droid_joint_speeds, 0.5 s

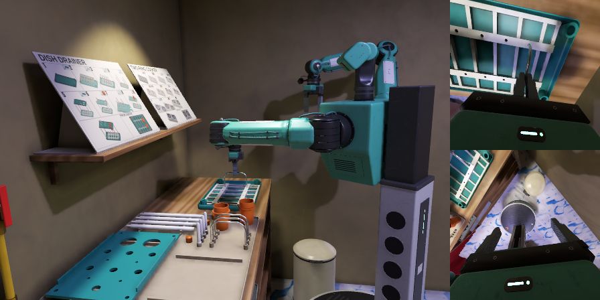R joints 162 37 -131 120 -38 79 -123, 399 -180 425, 0 0 -100, 0 -100 0, 110. L joints 89 24 -99 78 90 -81 90, 679 113 100, 1 0 -100, 59 -81 0, 4. Torso joints 598. Base. Camera -530 1232 546, 74 -64 -19, -66 -75 -4

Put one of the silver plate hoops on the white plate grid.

[0.00, 0.00, 0.00, 0.00, 0.00, 0.00, 0.00, 0.00, -0.01, -0.01, 0.00, -0.01, -0.01, 0.01, 0.00, 0.87, 0.000, 0.000, 0.000, 0.000]
